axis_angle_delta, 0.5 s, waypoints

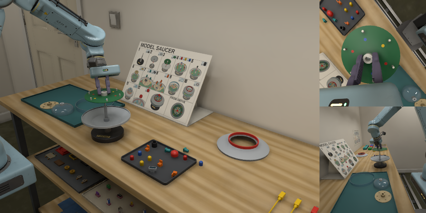R 434 -180 181, -23 -44 -87, -88 47 -1, 21. Base. Camera -129 -993 552, 67 62 -41, 68 -73 0

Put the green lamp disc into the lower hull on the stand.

position: 0.0 0.0 -1.3; gripper: 0.0
